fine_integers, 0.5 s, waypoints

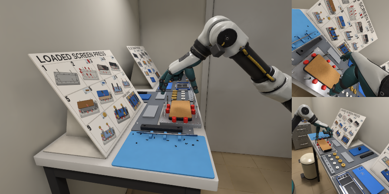R 567 -384 87, -3 -27 -96, 99 -17 1, 96, tips 15 -12 123, 24 106 124, 6 107 125, -10 40 66, -22 39 60. Base. Camera 675 148 240, 3 -95 -31, -100 -1 -6
56704,-38416,8739,22464,18963,-3003,9600,1492,-1247,12292,2378,10581,12401,622,10656,12540,-1000,3990,6641,-2156,3889,5956,0,0,0

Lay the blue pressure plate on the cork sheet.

56624,-38414,8731,22462,18968,-2985,9600,1564,-1229,12318,2318,10631,12377,672,10668,12549,-1003,3995,6638,-2114,3937,5926,-2949,-7755,1059
